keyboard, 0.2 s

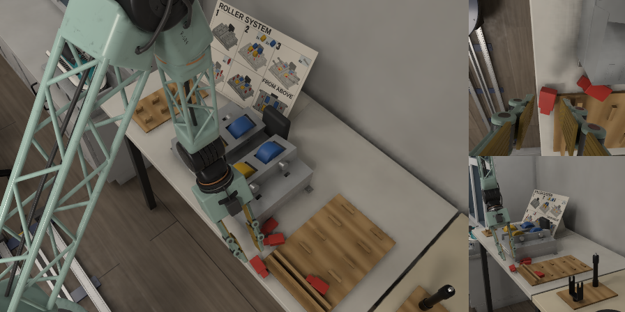R 64 1026 406, 37 86 -36, 83 -12 55, 40. Camera 1092, 2 82 57, 100 -2 0

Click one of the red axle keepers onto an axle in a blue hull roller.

> d1 f4 s2
